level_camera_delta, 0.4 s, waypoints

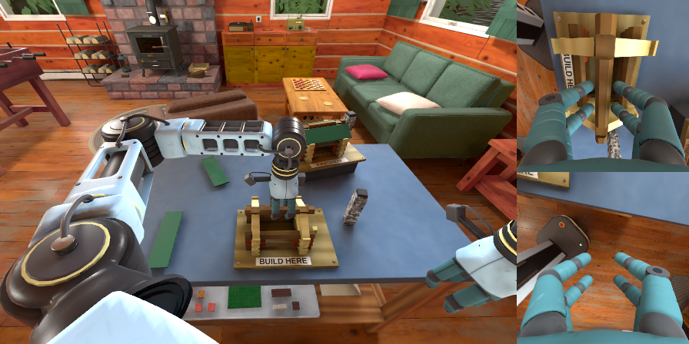R 330 382 124, 0 100 0, 98 0 20, 31, tips 19 -24 131, 19 24 131, -19 24 131, -19 -24 131. L 58 446 345, -1 100 -1, -4 1 100, 25, tips 18 21 130, 19 -20 131, -19 -21 131, -19 20 131. Base. Head 40 42. Camera 573, 0 67 74, 100 0 0

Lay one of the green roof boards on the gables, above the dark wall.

R500500500500500500499i500499500m500500500r500500500 L490460510500500500540t500520500i500479500m500480500r500521500 B500500500 E499500
